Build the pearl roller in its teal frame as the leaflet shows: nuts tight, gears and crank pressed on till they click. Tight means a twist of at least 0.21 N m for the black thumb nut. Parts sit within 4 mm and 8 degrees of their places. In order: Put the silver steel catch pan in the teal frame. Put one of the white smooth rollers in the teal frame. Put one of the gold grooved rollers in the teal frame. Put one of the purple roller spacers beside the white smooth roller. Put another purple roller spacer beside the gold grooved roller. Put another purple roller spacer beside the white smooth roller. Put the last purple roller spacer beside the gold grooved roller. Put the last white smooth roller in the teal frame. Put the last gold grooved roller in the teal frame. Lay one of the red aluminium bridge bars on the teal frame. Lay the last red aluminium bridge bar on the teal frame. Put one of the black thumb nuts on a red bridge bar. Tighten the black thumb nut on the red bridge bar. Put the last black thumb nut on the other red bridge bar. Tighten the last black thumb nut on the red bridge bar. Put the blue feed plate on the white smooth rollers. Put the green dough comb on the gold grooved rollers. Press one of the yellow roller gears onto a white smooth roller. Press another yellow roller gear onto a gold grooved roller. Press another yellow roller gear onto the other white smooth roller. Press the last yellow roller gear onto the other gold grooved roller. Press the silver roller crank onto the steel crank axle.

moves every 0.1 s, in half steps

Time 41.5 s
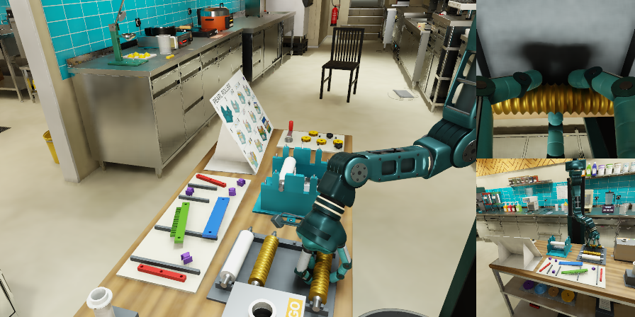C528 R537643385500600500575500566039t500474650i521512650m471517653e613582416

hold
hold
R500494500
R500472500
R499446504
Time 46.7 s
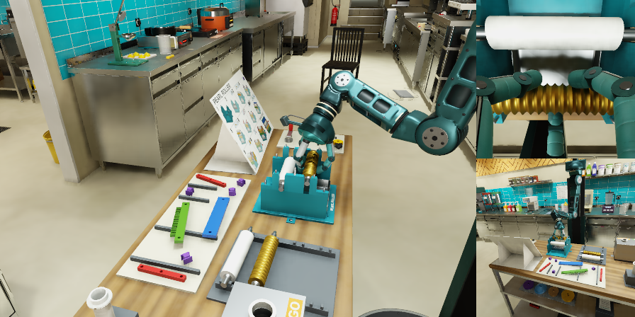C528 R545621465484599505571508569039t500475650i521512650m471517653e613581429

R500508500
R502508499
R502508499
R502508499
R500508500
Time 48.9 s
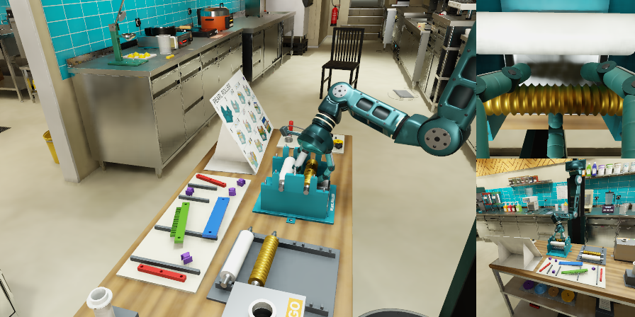C528 R545628465484599505572508569061t500461652i534520652m466519652e614581428

R504480499
R504466499m501500500
R502458499
R500464500
hold
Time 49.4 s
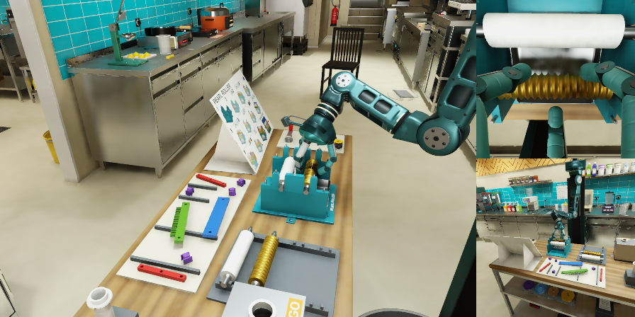C528 R546620465484598506571508569060t500462652i533519652m467519652e613581429

hold
R500500500
hold
R494488500498502501500t500505500i495497500m505497500
R485466500498508501500t500511500i490494500m509495500
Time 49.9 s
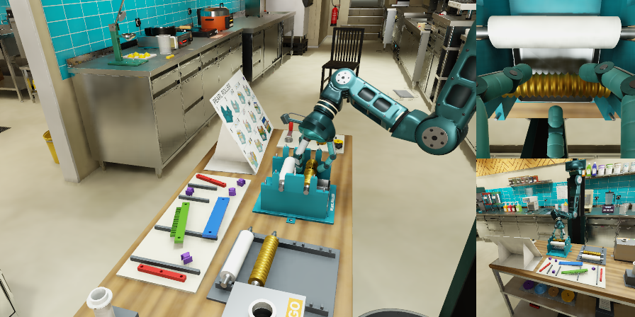C528 R545618465484599505572509569055t500464652i531518653m469518652e613581429

R463454501496516501500t500512500i490494500m510494500
R434456503495524504500t500512500i489494500m510494500
R406470505495528504500t500501499i498499499m502499499
R385486505495530506500t500506498i491495497m508495497
R374500504494532508500t500504500i497498500m503498500
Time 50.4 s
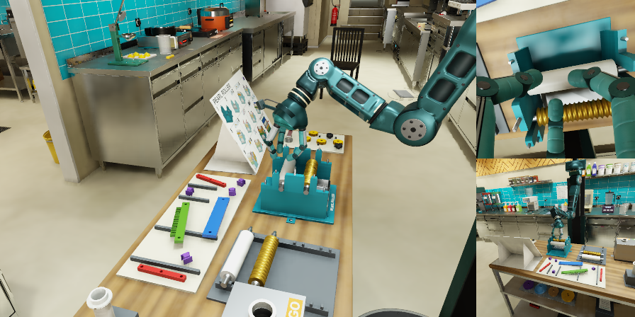C528 R523610466482598505586513550030t500476651i519511651m480512651e601578435

R374506504494532508500t500503501
R380506505496530507500t500502501i499500501m501499501
R390506504498526509500t500503499i495497498m505497498
R409506502500522508500t500510496i487493494m512493494
R429504500500518506500t500501500i498499500m501499500
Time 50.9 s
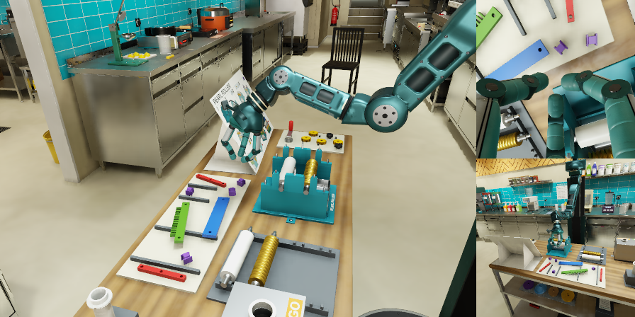C528 R495612467478597506594520528012t500484650i511507649m488507649e584570439

R454502501499512504500t500504499i495497498m505497499
R482502501t500495503i507504504m494504504
hold
hold
Ri503502501
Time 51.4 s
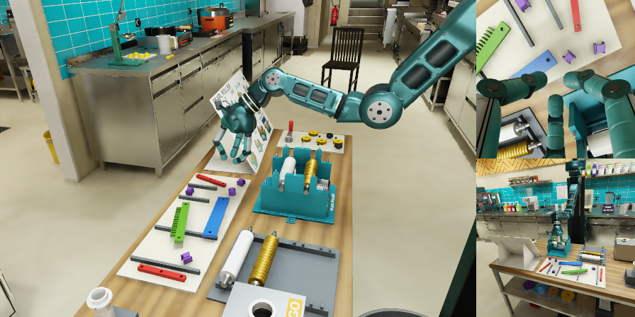C528 R491612467477597506595521524022t500480653i517510653m483510652e580568439

Rt500499500
hold
R498502501
hold
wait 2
R500504500
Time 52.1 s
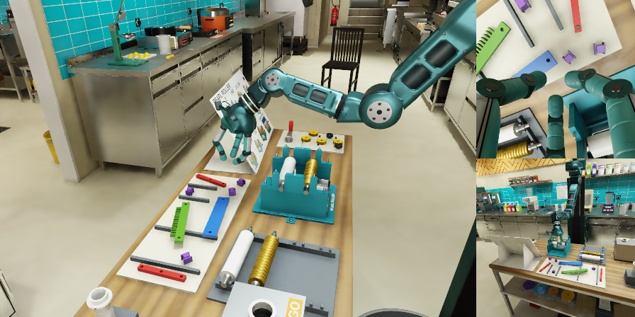C528 R490612467477597507595521524024t500480653i518510653m483510652e580568439

R500518500e502518499
R500534500e502536499
R500548500e502548499
R500554500e502548499
R500554500e502546499
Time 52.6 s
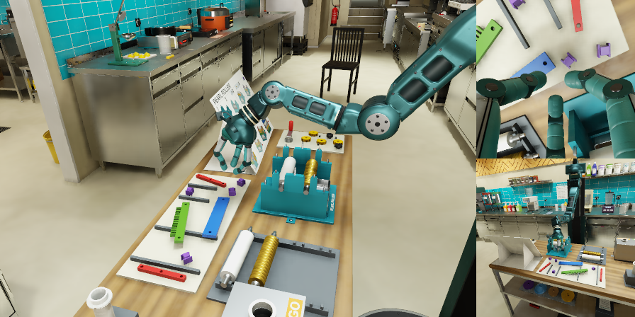C528 R490622467477597507595521524024t500480653i518510653m483510652e580576439

R500548500e502544499
R500538500e500544500
R500526500e500540500
hold
hold
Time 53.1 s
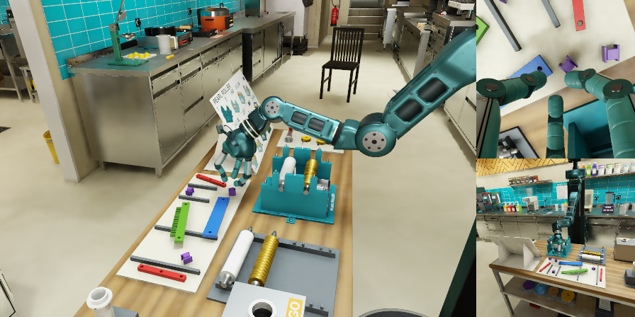C528 R490631467477597507595521524024t500480653i518510653m483510652e580586439

hold
hold
hold
Rt500505501i504502499m504498500
hold
Rt500505501i504502499
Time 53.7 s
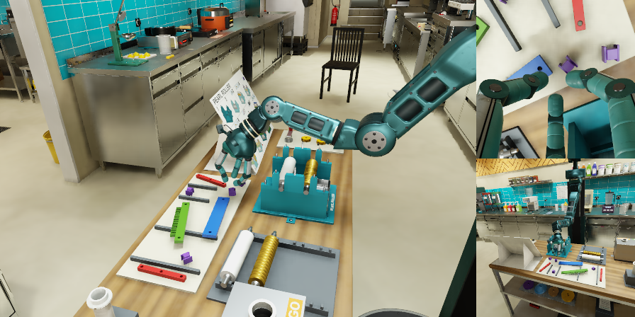C528 R490631467477597507595521524021t500483654i520511652m485509653e580586439

Rt500507499i505503500m504498500
Rt500507499i506503500m504498500
Rt500506499i506504501m504498500
Ri507504501m504498500
Ri506504501m504498500
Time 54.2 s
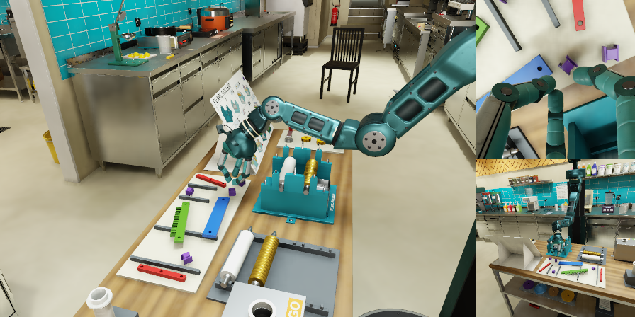C528 R490631467477597507595521524018t500491653i527516652m490506653e580586439

Ri505503500
hold
hold
R502506501500488500500
R506512505500474500500
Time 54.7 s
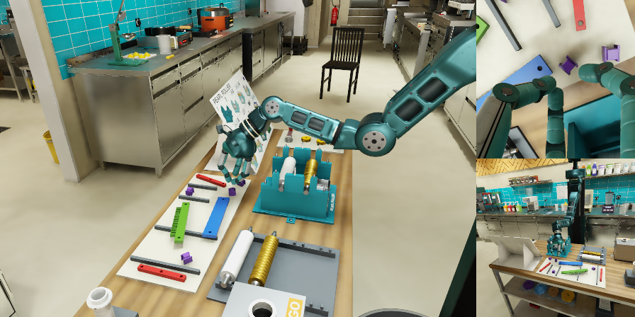C528 R491631467477597506594521527020t500491653i532518652m492505653e580586440

R506520507500464500500
R506528507500458500500
R502540506500464500500
R497544505500474500500
R494542502500486500500
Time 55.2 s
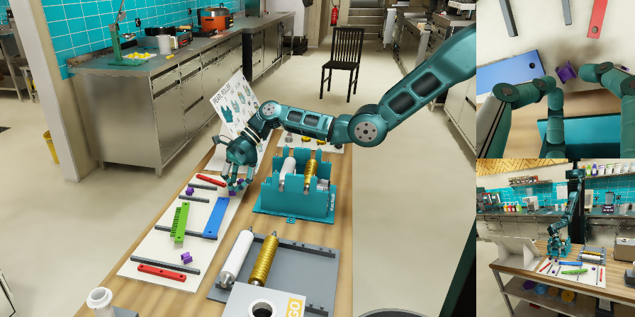C528 R491639468476597499581521554020t500491653i532519652m492505653e577582446

R494532500
R496518499
hold
hold
hold
Rt500503500i498499500m503498500
